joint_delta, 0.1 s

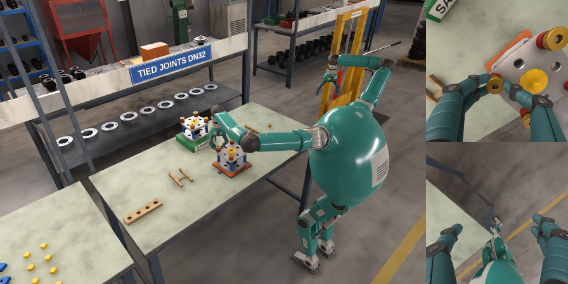R joints 30 122 -3 111 122 -88 156, 366 -412 221, 0 0 -100, -66 -75 1, 121, tips 0 -70 145, 12 68 146, -12 68 147. L joints 79 92 -53 86 -82 95 -118, 486 480 138, 1 0 -100, -68 -73 -1, 18, tips 0 17 144, 12 -18 146, -12 -18 145. Torso joints 440. Base. Camera -564 1326 1111, 65 -50 -57, -63 -77 -5

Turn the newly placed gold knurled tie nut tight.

R499500500500500500500499t500500500i500499500m500500500 L499499503498499502447485t500469483i500525490m500525489 B500500500
